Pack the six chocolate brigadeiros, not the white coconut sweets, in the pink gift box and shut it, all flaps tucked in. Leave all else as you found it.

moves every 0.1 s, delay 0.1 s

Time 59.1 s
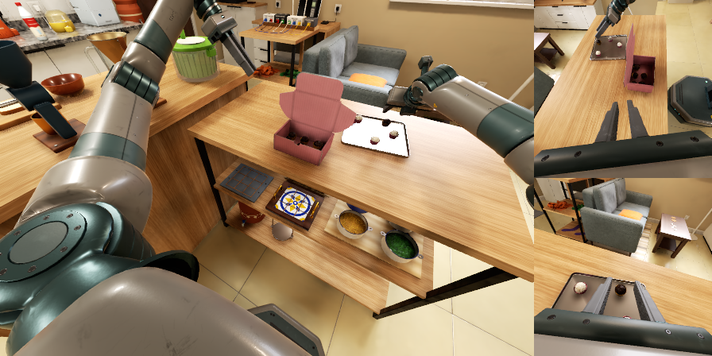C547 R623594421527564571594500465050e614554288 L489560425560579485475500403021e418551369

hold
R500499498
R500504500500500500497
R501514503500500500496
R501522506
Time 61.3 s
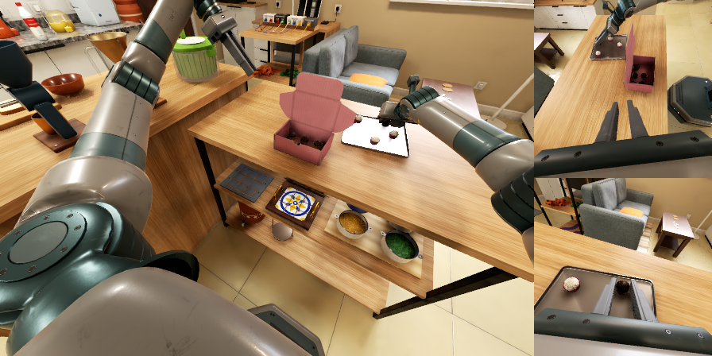C547 R624607425527564572594500465032e609561291 L489560425560579485475500403021e418551369

hold
hold
R500499498500500500496
R500499498500500500509
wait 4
R498488496
R496477492
R489464482499501500500
R482460471497502500500e520474488
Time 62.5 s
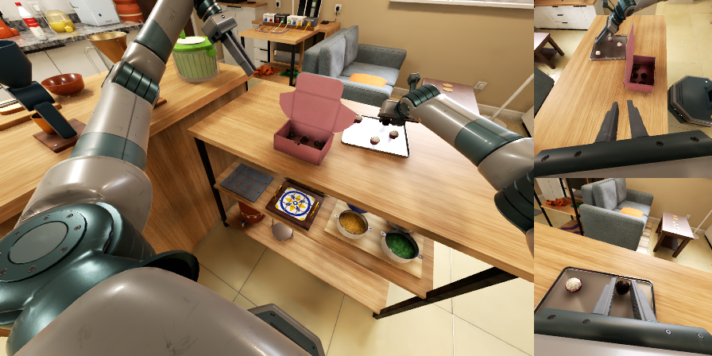C548 R623603424527564572594500465032e612558289 L489560425560579485475500403021e418551369

R474464460496502500500e523471484
R468472452495503500500e522474483
R464481447494503500500e520481483
R463485445494503500500e516484486
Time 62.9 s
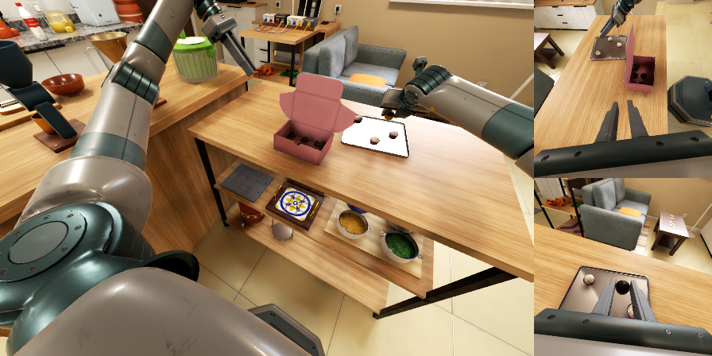C547 R613591411530567569592498462032e621548283 L489560425560579485475500403021e418550369

R462488444493503501500
R461490444493504501500
R459492445493504501500
R458492446493504500500
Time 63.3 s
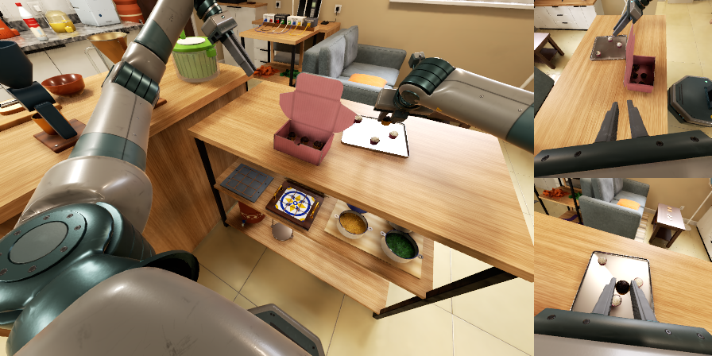C547 R598588391532572562591495458032e625544279 L489560425560579485475500403021e418551369

R456492449494503500500
R453492452494503501500e489486508
R448493459493504501500e480485515
R443492467493504501500e469484523
